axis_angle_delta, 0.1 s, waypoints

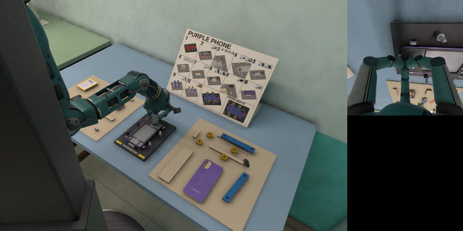R 335 -271 30, 14 -1 -99, -35 93 -6, 5, tips 0 -11 136, 9 5 137, -9 5 136. Base. Camera -377 -244 719, 73 -10 -68, -8 -100 6

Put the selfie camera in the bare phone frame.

position: 0.0 -0.1 -0.7; rotation: -0.48 -0.79 0.39 0.3; gripper: 0.0; thumb: 0.0 0.2 -0.2; index: -0.5 -0.4 -0.4; middle: 0.4 -0.3 -0.3
base: 0.0 0.0 0.0
